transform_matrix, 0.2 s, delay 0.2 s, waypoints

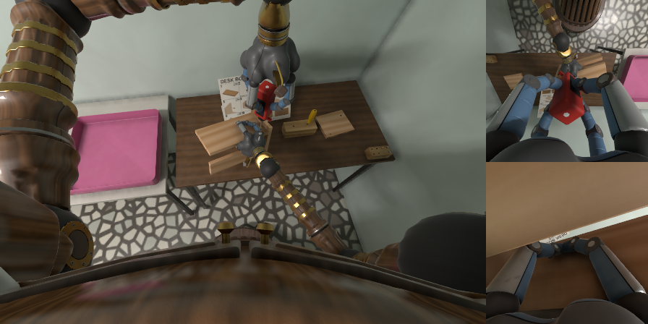R 660 26 271, 86 44 -24, 9 34 94, 14, tips 0 -19 176, 13 -13 173, 0 14 174, -14 8 175. L 497 -53 635, -1 -2 -100, -80 60 -1, 35, tips 0 27 177, 27 0 177, 0 -27 177, -28 0 178. Base. Camera 100 1 1079, 42 1 -91, 2 -100 0
right matrix: -0.497 0.091 0.863 0.660 0.830 0.339 0.442 0.026 -0.253 0.936 -0.244 0.271; gripper: 0.014; thumb: 0.000 -0.019 0.176; index: 0.013 -0.013 0.173; middle: 0.000 0.014 0.174; ring: -0.014 0.008 0.175
left matrix: -0.596 -0.803 -0.006 0.497 -0.803 0.596 -0.020 -0.053 0.020 -0.007 -1.000 0.635; gripper: 0.035; thumb: 0.000 0.027 0.177; index: 0.027 0.000 0.177; middle: 0.000 -0.027 0.177; ring: -0.028 0.000 0.178
base: 0.000 0.000 0.000

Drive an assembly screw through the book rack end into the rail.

right matrix: -0.519 -0.085 0.851 0.651 0.609 0.661 0.438 0.041 -0.600 0.745 -0.291 0.273; gripper: 0.001; thumb: -0.002 0.011 0.153; index: -0.018 0.020 0.147; middle: 0.007 -0.019 0.147; ring: 0.021 -0.020 0.144
left matrix: -0.596 -0.803 -0.001 0.496 -0.803 0.596 -0.017 -0.053 0.014 -0.009 -1.000 0.636; gripper: 0.021; thumb: 0.001 -0.004 0.157; index: -0.017 -0.002 0.145; middle: -0.002 0.018 0.143; ring: 0.019 0.000 0.141
base: -0.001 0.000 0.001
